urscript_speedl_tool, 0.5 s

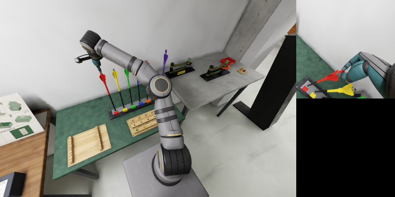R -273 375 537, 0 100 1, -42 -1 91, 1, tips 13 29 105, 14 48 105, 5 36 58. Base. Camera 825, 0 76 65, 100 0 0

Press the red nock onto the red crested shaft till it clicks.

speedl(in_tool([0.002, 0.015, 0.000, 0.00, 0.00, 0.00]), a=5)
rq_move(254)
set_thumb([0.000, 0.000, 0.000])
set_index([0.000, 0.000, 0.000])
set_middle([0.000, 0.000, 0.000])
set_base([0.000, 0.000, 0.000])
